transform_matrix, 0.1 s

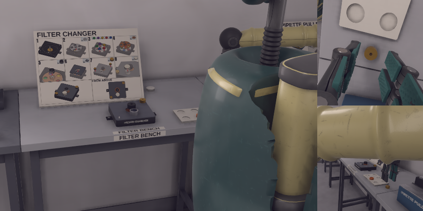R 530 -311 65, 0 0 -100, 95 -30 0, 40. Base. Camera -641 756 717, 76 -50 -41, -53 -85 4
matrix: 0.302 0.953 -0.003 0.530 0.953 -0.302 -0.002 -0.311 -0.003 -0.002 -1.000 0.065; gripper: 0.040
base: 0.000 0.000 0.000

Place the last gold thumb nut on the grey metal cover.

matrix: 0.303 0.953 -0.004 0.530 0.953 -0.303 -0.003 -0.311 -0.004 -0.003 -1.000 0.061
